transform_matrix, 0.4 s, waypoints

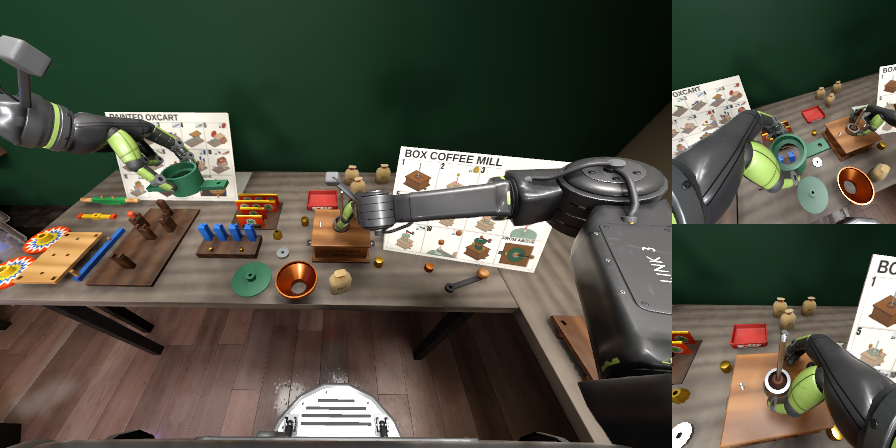R 544 -18 115, 22 45 -87, 90 -43 0, 56, tips 15 11 124, 24 82 125, 6 82 125, -10 40 66, -22 39 59. L 449 291 323, -1 -49 -87, -100 2 0, 52, tips 15 -12 124, 24 -80 125, 6 -80 125, -10 -43 56, -22 -42 51. Base. Head 0 47. Camera 102 2 558, 69 0 -73, 0 -100 0
right matrix: 0.376 0.901 0.217 0.544 0.782 -0.434 0.448 -0.018 0.497 0.001 -0.867 0.115; gripper: 0.056; thumb: 0.015 0.011 0.124; index: 0.024 0.082 0.125; middle: 0.006 0.082 0.125; ring: -0.010 0.040 0.066; little: -0.022 0.039 0.059
left matrix: -0.017 -1.000 -0.012 0.449 -0.869 0.021 -0.494 0.291 0.494 0.002 -0.870 0.323; gripper: 0.052; thumb: 0.015 -0.012 0.124; index: 0.024 -0.080 0.125; middle: 0.006 -0.080 0.125; ring: -0.010 -0.043 0.056; little: -0.022 -0.042 0.051
base: 0.000 0.000 0.000
head: 0.004 0.813

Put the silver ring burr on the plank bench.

right matrix: 0.376 0.901 0.218 0.546 0.781 -0.435 0.449 -0.016 0.499 0.002 -0.867 0.099; gripper: 0.031; thumb: 0.015 0.024 0.124; index: 0.024 0.069 0.125; middle: 0.006 0.069 0.125; ring: -0.010 0.040 0.065; little: -0.021 0.039 0.059
left matrix: -0.017 -1.000 -0.012 0.449 -0.870 0.020 -0.493 0.291 0.493 0.002 -0.870 0.324; gripper: 0.037; thumb: 0.016 -0.041 0.118; index: 0.023 -0.064 0.123; middle: 0.006 -0.067 0.123; little: -0.021 -0.042 0.051
